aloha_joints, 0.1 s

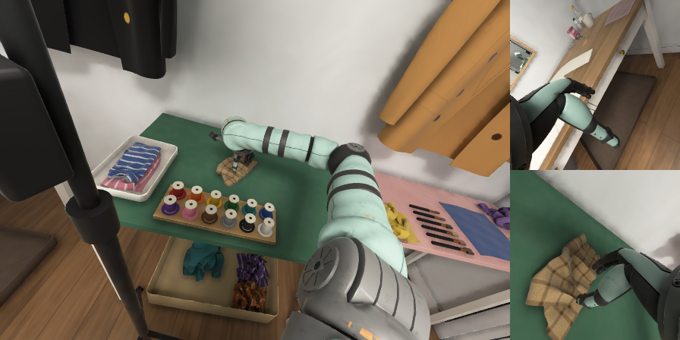R joints 33 90 -24 99 89 -112 147, 486 -564 41, -1 0 -100, 3 -100 0, 54, tips 13 6 104, 17 73 106, 4 73 105. L joints 90 63 -55 95 88 -98 90, 666 220 168, 0 0 -100, -99 -16 0, 81, tips 13 10 103, 18 -89 104, 3 -89 105. Torso joints 110. Base. Head -55 30. Camera 213 -75 497, 31 -71 -63, -78 -57 26
[1.578, 1.104, -0.965, 1.657, 1.531, -1.702, 1.575, 1.00, 0.013, 0.010, 0.103, 0.018, -0.089, 0.104, 0.003, -0.089, 0.105, 0.578, 1.567, -0.425, 1.731, 1.557, -1.958, 2.568, 0.67, 0.013, 0.006, 0.104, 0.017, 0.073, 0.106, 0.004, 0.073, 0.105, 0.110, 0.000, 0.000, 0.000, -0.961, 0.522]

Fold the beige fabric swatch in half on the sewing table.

[1.578, 1.104, -0.965, 1.657, 1.531, -1.702, 1.575, 1.00, 0.013, 0.010, 0.103, 0.018, -0.089, 0.104, 0.003, -0.089, 0.105, 0.594, 1.544, -0.445, 1.721, 1.553, -1.988, 2.619, 0.67, 0.013, 0.006, 0.104, 0.017, 0.073, 0.106, 0.003, 0.073, 0.105, 0.110, 0.000, 0.000, 0.000, -0.961, 0.523]
